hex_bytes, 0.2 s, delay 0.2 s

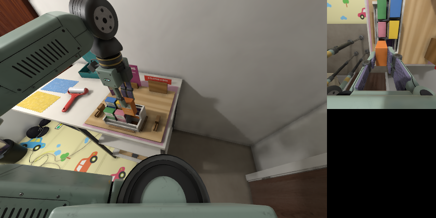R -144 302 291, 0 100 -1, 26 1 97, 27. Base. Camera 502, 0 78 63, 100 0 0

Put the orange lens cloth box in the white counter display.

7FD80F8E07F87E57E4C9C800800800
